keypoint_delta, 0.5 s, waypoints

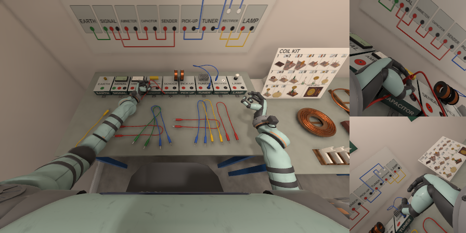R 297 379 327, -64 1 77, 77 0 64, 11, tips 14 23 91, 14 57 91, 5 36 62. L -143 503 518, 86 11 50, 50 0 -86, 0, tips 13 -30 89, 16 -46 91, 5 -38 53. Base. Head 0 55. Camera 577, 0 86 50, 100 0 0

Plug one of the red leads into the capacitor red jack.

R500500500497500498504500503t500500499i500500500m500500500 L499502500501501500501501500t505479487i504520484m500500500 B500500500 E500499
